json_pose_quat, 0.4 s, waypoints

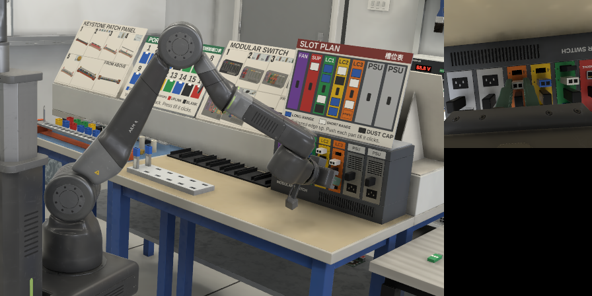R 532 -471 85, 92 -20 -33, 21 98 1, 18. Base. Camera -1108 -1046 574, 85 47 -24, 50 -86 7
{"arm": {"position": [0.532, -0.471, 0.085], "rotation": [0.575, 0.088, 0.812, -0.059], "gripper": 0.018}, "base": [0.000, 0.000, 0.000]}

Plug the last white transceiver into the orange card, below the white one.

{"arm": {"position": [0.532, -0.470, 0.084], "rotation": [0.575, 0.087, 0.811, -0.059], "gripper": 0.034}}
